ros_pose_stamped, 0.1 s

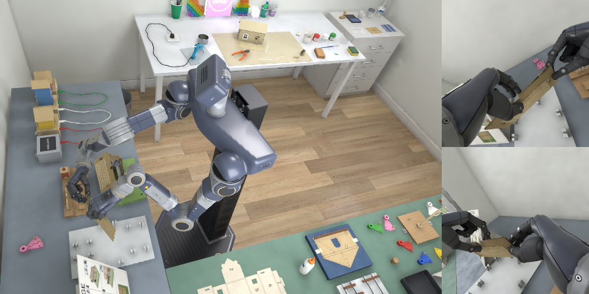R 537 -59 922, -16 91 -37, 96 24 17, 0, tips 15 40 124, 24 54 126, 7 54 125, -11 42 56, -22 42 51. L 509 39 941, 17 1 -99, -98 -7 -17, 18, tips 15 -30 124, 23 -63 125, 6 -63 125, -9 -40 65, -22 -40 59. Base. Camera 587 752 2147, -43 -52 -74, -86 47 17
right_pose: {position: {x: 0.5375, y: -0.0588, z: 0.9218}, orientation: {x: -0.471, y: -0.680, z: -0.398, w: 0.396}}
right_gripper: {position: 0.0000}
right_thumb: {thumb_x: 0.0148, thumb_y: 0.0396, thumb_z: 0.1243}
right_index: {index_x: 0.0239, index_y: 0.0535, index_z: 0.1256}
right_middle: {middle_x: 0.0065, middle_y: 0.0542, middle_z: 0.1249}
right_ring: {ring_x: -0.0105, ring_y: 0.0424, ring_z: 0.0559}
right_little: {little_x: -0.0222, little_y: 0.0416, little_z: 0.0507}
left_pose: {position: {x: 0.5090, y: 0.0388, z: 0.9406}, orientation: {x: -0.730, y: 0.678, z: -0.061, w: 0.061}}
left_gripper: {position: 0.0180}
left_thumb: {thumb_x: 0.0148, thumb_y: -0.0302, thumb_z: 0.1241}
left_index: {index_x: 0.0233, index_y: -0.0631, index_z: 0.1255}
left_middle: {middle_x: 0.0064, middle_y: -0.0634, middle_z: 0.1253}
left_ring: {ring_x: -0.0095, ring_y: -0.0400, ring_z: 0.0650}
left_little: {little_x: -0.0218, little_y: -0.0396, little_z: 0.0589}
base: {forward: 0.0000, left: 0.0000, turn_left: 0.000}

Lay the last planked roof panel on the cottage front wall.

right_pose: {position: {x: 0.5375, y: -0.0588, z: 0.9219}, orientation: {x: -0.471, y: -0.680, z: -0.399, w: 0.396}}
right_thumb: {thumb_x: 0.0159, thumb_y: 0.0501, thumb_z: 0.1208}
right_index: {index_x: 0.0227, index_y: 0.0485, index_z: 0.1238}
right_middle: {middle_x: 0.0061, middle_y: 0.0502, middle_z: 0.1230}
right_ring: {ring_x: -0.0107, ring_y: 0.0426, ring_z: 0.0557}
right_little: {little_x: -0.0218, little_y: 0.0416, little_z: 0.0505}
left_pose: {position: {x: 0.5065, y: 0.0423, z: 0.9490}, orientation: {x: -0.730, y: 0.678, z: -0.061, w: 0.061}}
left_gripper: {position: 0.0183}
left_thumb: {thumb_x: 0.0146, thumb_y: -0.0300, thumb_z: 0.1241}
left_middle: {middle_x: 0.0063, middle_y: -0.0631, middle_z: 0.1253}
left_ring: {ring_x: -0.0095, ring_y: -0.0403, ring_z: 0.0649}
left_little: {little_x: -0.0208, little_y: -0.0386, little_z: 0.0599}
